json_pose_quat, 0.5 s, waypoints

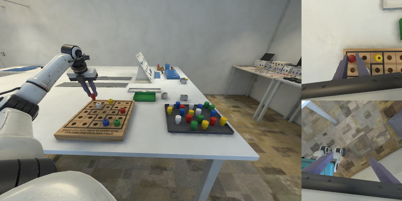R 327 -339 275, 0 0 -100, 0 -100 0, 128. L 329 758 91, 22 26 -94, 77 -64 0, 26. Base. Head 45 28. Camera 135 64 375, 63 62 -46, 70 -71 0
{"right": {"position": [0.327, -0.339, 0.275], "rotation": [0.000, -1.000, 0.000, 0.000], "gripper": 0.128}, "left": {"position": [0.329, 0.758, 0.091], "rotation": [0.073, -0.892, -0.417, -0.158], "gripper": 0.026}, "base": [0.000, 0.000, 0.000], "head": [0.779, 0.483]}

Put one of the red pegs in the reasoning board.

{"right": {"position": [0.328, -0.339, 0.275]}, "left": {"position": [0.331, 0.758, 0.069], "rotation": [0.072, -0.892, -0.417, -0.159], "gripper": 0.017}}
